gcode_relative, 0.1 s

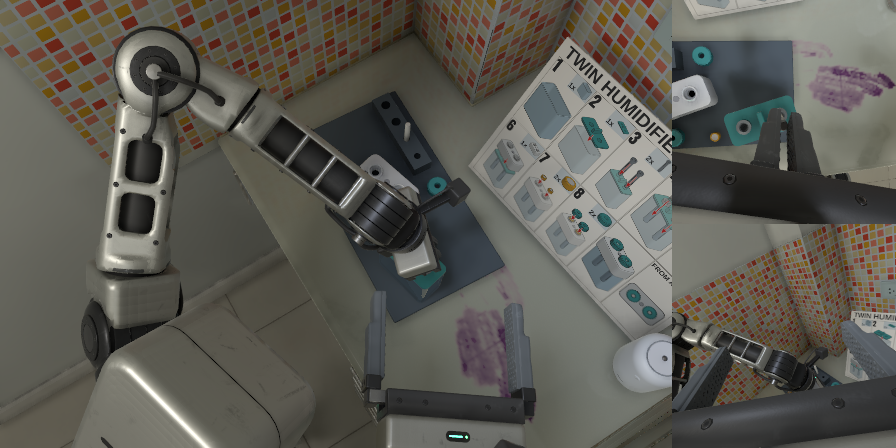R 363 80 545, 40 91 -10, 89 -41 -17, 110. L 444 228 206, 37 -6 -93, -15 -99 0, 8. Base. Camera 258 -7 1108, 8 34 -94, 93 -36 -5

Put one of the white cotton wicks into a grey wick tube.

T2 G91 G1 X-0.2 Y0.1 Z-4.4 A0.0 B0.0 C0.0 S6.2
